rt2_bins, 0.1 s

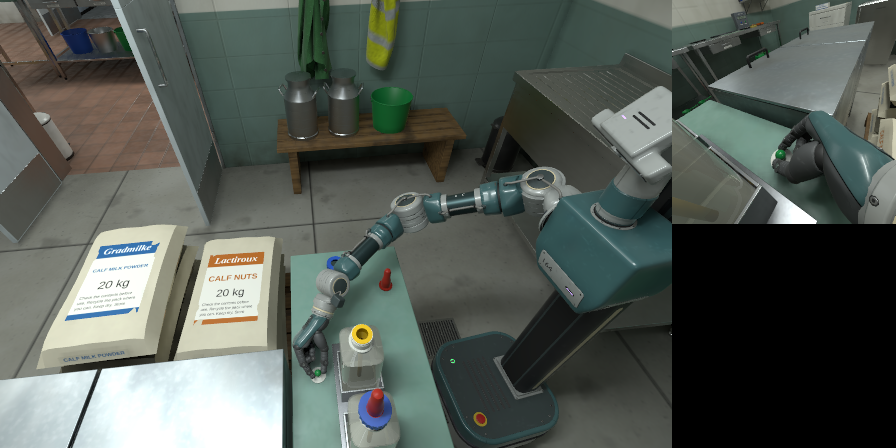R 689 11 21, -10 73 -68, 99 15 0, 5, tips 15 31 125, 15 60 126, 6 44 69, -10 41 61, -21 40 55. Camera 699 354 890, -14 -69 -71, -97 22 -2

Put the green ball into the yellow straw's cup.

0 128 128 135 128 128 128 255 128 128 128 128 128 128 128 128 128 128 128 128 128 128 128
